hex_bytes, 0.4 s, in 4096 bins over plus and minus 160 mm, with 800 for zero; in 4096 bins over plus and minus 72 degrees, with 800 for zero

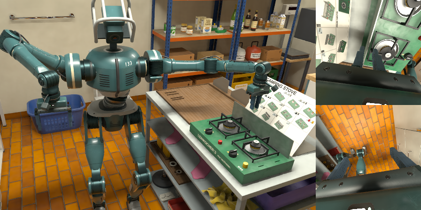R -404 626 1010, 0 100 0, -96 0 -29, 110. L 527 640 1291, 0 100 0, -90 0 -43, 22. Base. Camera 1662, 2 45 89, 100 -4 0

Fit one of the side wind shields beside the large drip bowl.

8008008008008008000008348007DE8018017ECCD2800800800
